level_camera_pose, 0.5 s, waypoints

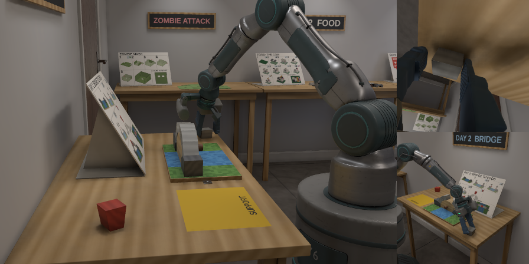R 9 358 1527, -16 88 44, -94 0 -34, 59. Camera 385, 0 23 97, 100 -1 0
R502589632484588544406500466059

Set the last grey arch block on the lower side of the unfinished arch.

R503591633484588544406500466059
